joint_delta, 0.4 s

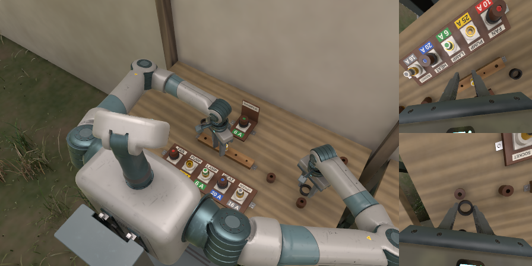R joints 67 59 -85 111 73 -80 78, 529 -345 69, 1 0 -100, 42 91 0, 45. L joints 75 23 -93 114 74 -87 67, 485 41 96, -1 0 -100, 42 91 -1, 39. Torso joints 824. Base. Camera -150 -356 1292, 45 35 -82, 56 -83 -4

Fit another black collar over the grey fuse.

R501423486667467430734490 L487490522399496509669500 T499 B500500500
